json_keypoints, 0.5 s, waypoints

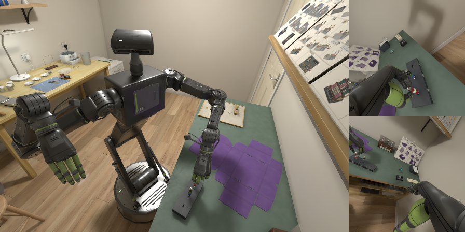R 256 -442 341, 0 0 -100, 100 0 0, 96, tips 15 -12 123, 21 106 124, 4 106 125, -13 107 122, -28 104 102. L 499 -26 96, 1 1 -100, -44 90 0, 14, tips 15 -32 123, 24 -61 125, 6 -62 124, -10 -41 58, -22 -40 53. Base. Camera 724 -485 835, -53 60 -60, 72 69 6
{"right": {"points": [256.5, -442.3, 461.1, 198.3, -441.9, 341.3, 314.3, -441.9, 341.0], "thumb": [14.9, -12.1, 123.1], "index": [21.1, 105.7, 124.2], "middle": [3.9, 106.3, 125.3], "ring": [-12.5, 106.7, 121.6], "little": [-28.2, 104.4, 102.2]}, "left": {"points": [498.3, -27.1, 216.3, 491.7, -10.8, 96.4, 506.7, -41.4, 96.3], "thumb": [14.7, -32.4, 123.4], "index": [24.1, -61.3, 124.5], "middle": [5.5, -61.7, 124.4], "ring": [-10.0, -41.3, 58.2], "little": [-21.9, -40.0, 52.9]}, "base": [0.0, 0.0, 0.000]}

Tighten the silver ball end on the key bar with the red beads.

{"right": {"points": [256.6, -441.2, 461.5, 198.4, -441.0, 341.7, 314.4, -441.0, 341.4]}, "left": {"points": [499.0, -26.5, 216.7, 482.2, -20.8, 96.6, 518.0, -30.8, 96.9], "thumb": [14.7, -31.4, 124.4], "index": [24.2, -63.3, 125.4], "middle": [6.6, -63.0, 125.7], "ring": [-9.9, -39.3, 63.3], "little": [-21.5, -39.0, 58.3]}, "base": [0.0, 0.1, 0.000]}
